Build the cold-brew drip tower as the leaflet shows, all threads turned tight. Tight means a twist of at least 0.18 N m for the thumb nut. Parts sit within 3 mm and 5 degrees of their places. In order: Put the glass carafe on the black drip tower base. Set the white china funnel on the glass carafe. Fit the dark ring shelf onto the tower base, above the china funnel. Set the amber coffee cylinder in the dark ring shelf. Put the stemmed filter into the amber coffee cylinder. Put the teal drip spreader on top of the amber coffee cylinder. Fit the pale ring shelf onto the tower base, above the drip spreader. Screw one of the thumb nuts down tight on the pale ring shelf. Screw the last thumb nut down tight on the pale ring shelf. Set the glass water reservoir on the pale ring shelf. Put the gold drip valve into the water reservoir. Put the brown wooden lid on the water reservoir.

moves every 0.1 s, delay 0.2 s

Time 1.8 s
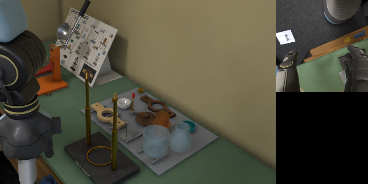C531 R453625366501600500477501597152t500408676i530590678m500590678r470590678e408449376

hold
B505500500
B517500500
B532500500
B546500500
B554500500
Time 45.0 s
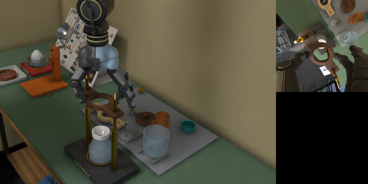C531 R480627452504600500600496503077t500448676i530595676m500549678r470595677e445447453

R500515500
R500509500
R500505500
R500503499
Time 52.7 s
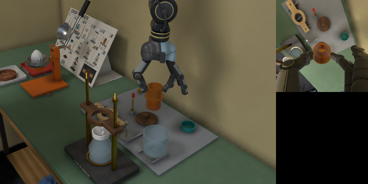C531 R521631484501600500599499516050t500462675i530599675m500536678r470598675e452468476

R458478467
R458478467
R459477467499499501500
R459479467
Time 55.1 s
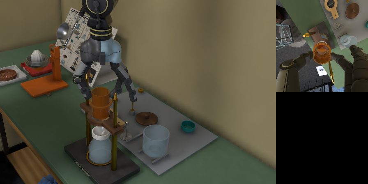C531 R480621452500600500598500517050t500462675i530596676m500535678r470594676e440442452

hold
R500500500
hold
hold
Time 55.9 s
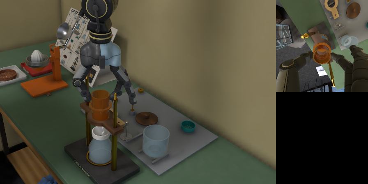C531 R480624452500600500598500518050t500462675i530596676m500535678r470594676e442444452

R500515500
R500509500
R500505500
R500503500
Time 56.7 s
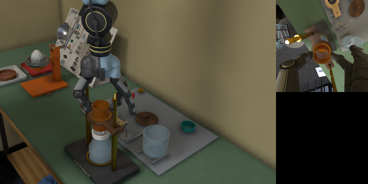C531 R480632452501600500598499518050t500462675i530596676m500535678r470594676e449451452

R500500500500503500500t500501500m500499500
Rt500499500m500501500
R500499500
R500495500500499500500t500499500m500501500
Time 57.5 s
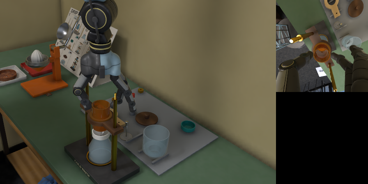C531 R480629452501600500598499518055t500459676i530596676m500538678r470595676e448450452

Ri500518488r500519488
Ri500514489r500514490
Ri500510492r500509492
R500499500t500502500i500507494m500498500r500506494
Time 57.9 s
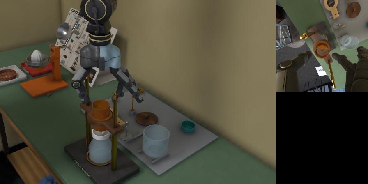C531 R480624452501600500598499518066t500454676i530615664m500543678r470616664e443445452

R500491500t500505500m500495500
R501482502t500509500m500491500r500503498
R506472509t500511500m500489500e477483512
R511470519t500512500m500489500
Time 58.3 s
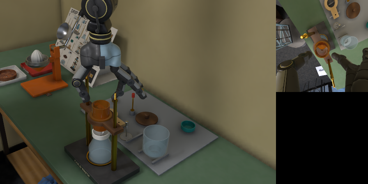C531 R480622452501600500598499518061t500457676i530624657m500541678r470624657e442444452

R520483533t500502500i500500501m500496500r500498502
R526501542t500505499i500496503m500492498r500496503
R528515545499499501500t500501500i500501500m500498500r500499500
R526522544t500501500i500501499m500499500r500501499
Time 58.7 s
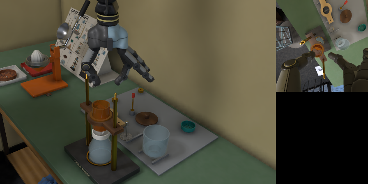C531 R486613462501600501598499518041t500466676i530625657m500531678r470625657e434439458

R522530539t500503500i500500501m500496500r500501500
R520538533t500501500i500501500m500500501r500502499
R515546523m500499500
R510550515t500504500i500498501m500495499r500499501
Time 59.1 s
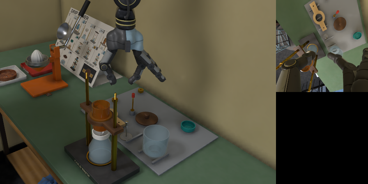C531 R496624479499600499598501518036t500468675i530624658m500527678r470625657e440451472

R505551508t500501500i500499500m500501500r500500499
R502548503i500502498
R500538499i500503497
R499526499i500503497r500505496
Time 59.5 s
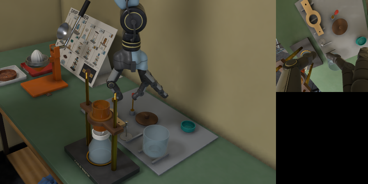C531 R501644485499600499598501518032t500470675i530619662m500525677r470623658e450468479

R499515499i500505496r500505496
R500509499i500503497
R500505500i500503497
R500503500i500505496
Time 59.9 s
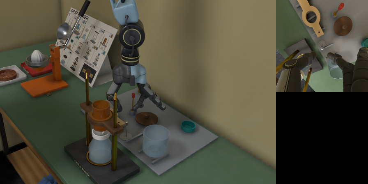C531 R500654485500600500598500518035t500470675i530620661m500528678r470623658e456478479

Ri500503497
Ri500503497
Ri500505496
Ri500503497
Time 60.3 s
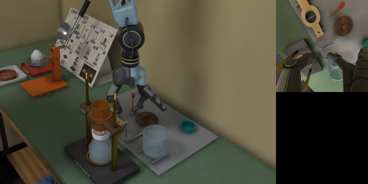C531 R500656485500600500598500518035t500470675i530620661m500528678r470625657e457479479

Ri500507494
Ri500505496
R500501500t500501500m500499500
R500506500t500504500m500495500
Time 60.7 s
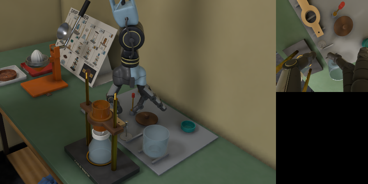C531 R500656485500600500598500518035t500470675i530621661m500528678r470625657e457479479

R500512500
R500519500t500504500
R499522500t500501500
R499520500t500503499i500498501m500494498r500498502
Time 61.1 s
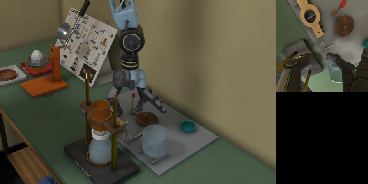C531 R501659485500600500598500518028t500472675i530624657m500524678r470625657e458481479

R500516500t500502500i500500499m500499500r500499500
R500512500i500499500m500497499
R500510500t500499501i500502498m500502501r500501499
R500506500t500499500i500501500m500499500r500503497
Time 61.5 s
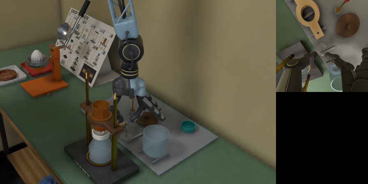C531 R500667485500600500598500518022t500475675i530623658m500520677r470623659e461488480

R500502500t500500501m500502501r500505496
Ri500501500r500505496
Rr500504496
Rt500501500m500499500r500501499
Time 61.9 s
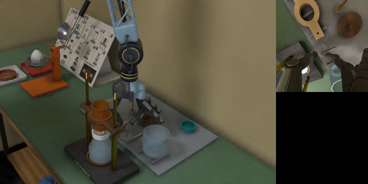C531 R500669485500600500598500518023t500474676i530625657m500521678r470622659e462491480

Rt500505500m500495500
Rt500506500
Ri500501499m500495500
Rt500506500m500495500
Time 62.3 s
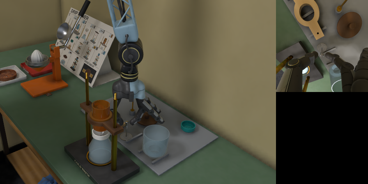C531 R500669485500600500598500518020t500477676i530624658m500520678r470623659e462491480

Rt500506500m500495500
Rt500503499i500501499m500497499
Rt500505498i500498501m500492497r500499501
Rt500508496i500494505m500487494r500495504
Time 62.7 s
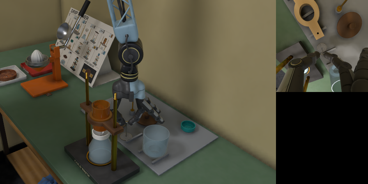C531 R500669485500600500598500518010t500482676i530623658m500515678r470623659e462491480

Ri500491507r500491507
R500498500t500509497i500493505m500487495r500491507
R500490500t500508497i500495504r500492506
R500479500i500498501r500492505
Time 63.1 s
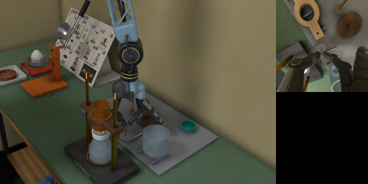C531 R500669485500600500598500518008t500483675i530613667m500514678r470616664e462491480

R500464500r500492505
R499453500r500493504e480461500
R500445500i500496502r500492504e475456501
R500443499i500494504e472456500
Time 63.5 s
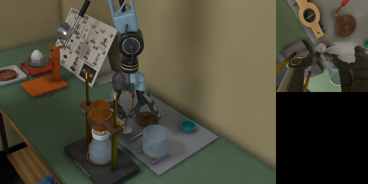C531 R501658485501600500598499518008t500483676i530608670m500514678r470607670e459484479

R499442497i500493504r500494503
R497443494i500495503r500494503
R492445487i500498501r500494503
R488448480i500498501
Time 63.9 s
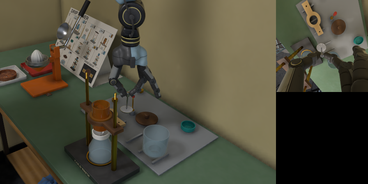C531 R500635484501600500598499518008t500483676i530602673m500514678r470599674e448465478

R483455471
R479461464
R475468459
R474473457
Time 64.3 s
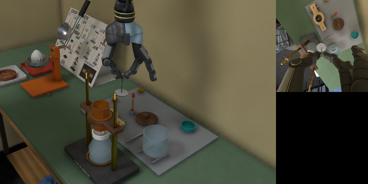C531 R494614475501600500598499518008t500483676i530600674m500514678r470595677e436447471

R474480456
R476488459
R483503472
R492515487
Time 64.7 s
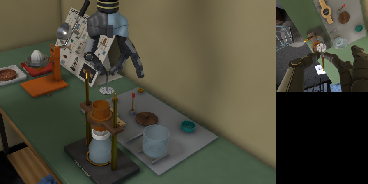C531 R483604457501600500598499518008t500483676i530600674m500514678r470594677e427434458

R498518497
R500512500
R500505499500501500500
R500502499
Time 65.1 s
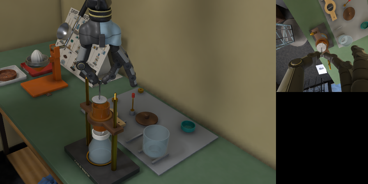C531 R480609452500600500598500518008t500483676i530600675m500514678r470594677e430434453

hold
hold
R499500500
hold
